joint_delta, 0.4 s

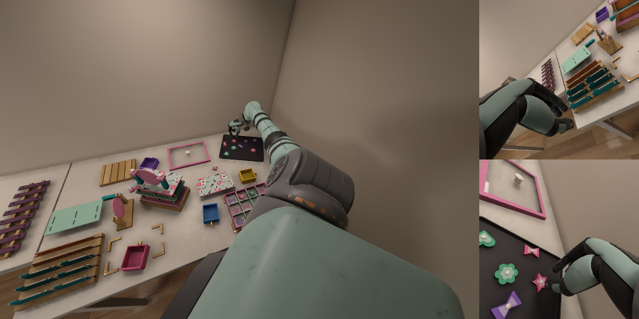R joints 22 54 21 38 90 -74 -37, 431 -668 55, 0 0 -100, 99 10 0, 7, tips 12 26 105, 13 53 106, 5 37 62. L joints 20 15 8 128 80 -136 44, 423 238 195, 0 0 -100, -93 38 0, 14, tips 13 -26 105, 17 -52 106, 3 -52 106. Torso joints 310. Base. Head -59 46. Camera 65 -70 637, 31 -59 -75, -85 -52 5

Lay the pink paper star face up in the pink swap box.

R525487500434492532430499t500500500i500500500m500500500 L500500500500500500500501t500500500i500499500 B500500500 E500500
